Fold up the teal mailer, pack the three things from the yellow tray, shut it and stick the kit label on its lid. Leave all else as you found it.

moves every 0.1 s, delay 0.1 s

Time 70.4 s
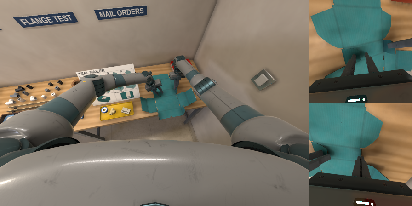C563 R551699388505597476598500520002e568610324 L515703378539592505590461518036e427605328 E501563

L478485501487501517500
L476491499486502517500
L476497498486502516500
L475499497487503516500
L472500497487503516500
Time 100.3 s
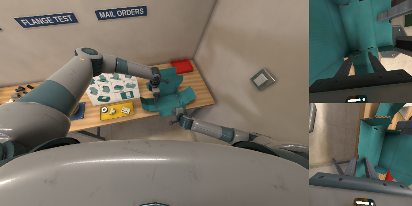C563 R542703336489581557484442580022e625631264 L503689357501600494518494402062e430581341 E501563

R496493510480500497490e491489545
R496495507479500496490e488489546
R498498504479500496493
R498498503480500496493
R500499502479501496500
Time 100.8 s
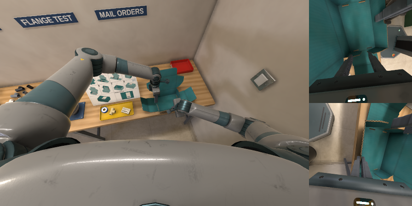C563 R541701339493595531481468593006e621626281 L504689357502600494518493402062e431581341 E501563

R500498502479501495500
R500498503479501495500
R500498503479500495500
R500499503481501496490 L499503497
R500499501489501498500 L500504493499499500500
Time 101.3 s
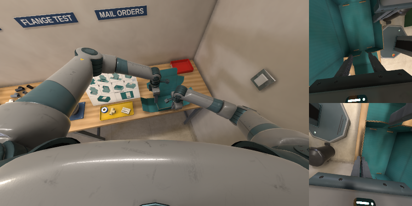C563 R541700341500600499479501598003e612623295 L504689357502600494518494402062e431581340 E501563

R500499499498501499500 L502505489499498500500
R501499498 L503506486
L502506486
L502506486
L501506488
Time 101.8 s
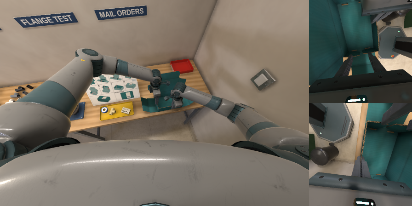C563 R541700341500600500479500598003e612623296 L505690353502600494519494402062e430582340 E501563

L500507488501499500500
L500507489503500501500
R500499499500501500500 L500507491505500501500
L499506493505500502500
L499505495
